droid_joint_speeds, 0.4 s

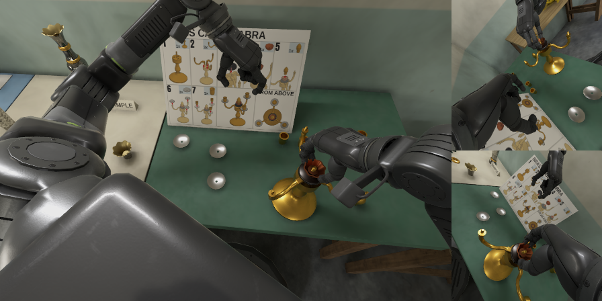R joints 50 22 -52 129 50 -90 21, 342 18 192, 1 3 -100, 52 85 3, 32, tips 15 24 124, 23 72 125, 6 71 125, -10 43 56, -22 42 51. L joints 46 53 -24 104 95 -92 -41, 423 259 222, 0 -1 -100, -20 98 0, 40, tips 15 -9 116, 15 -84 117, 6 -44 74, -10 -40 66, -21 -39 59. Torso joints 294. Base. Head 35 57. Camera 68 42 610, 41 32 -85, 58 -82 -2

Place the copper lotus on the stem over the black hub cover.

[0.00, 0.00, 0.00, 0.01, 0.00, -0.01, 0.01, 0.62, -0.009, -0.084, 0.028, 0.004, 0.052, 0.012, 0.000, 0.044, 0.014, 0.000, 0.000, 0.000, 0.000, 0.000, 0.000, 0.00, 0.00, 0.00, 0.00, 0.00, 0.00, 0.00, 0.58, 0.000, 0.000, 0.000, 0.000, 0.000, 0.000, 0.000, 0.000, 0.000, 0.000, 0.000, 0.000, 0.000, 0.000, 0.000, 0.000, 0.000, 0.000, 0.000, 0.00, 0.00]
